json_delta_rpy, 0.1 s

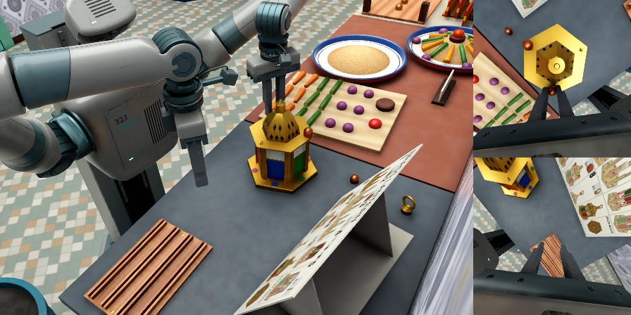R 468 -96 240, 0 0 -100, 82 -58 0, 42. L 387 254 151, -1 0 -100, -42 -91 0, 21. Base. Camera 939 -449 794, -53 52 -67, 75 66 -8

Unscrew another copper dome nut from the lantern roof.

{"left": {"rotation": {"roll": -0.1, "pitch": 0.1, "yaw": 0.4}, "grip": 0.25}}
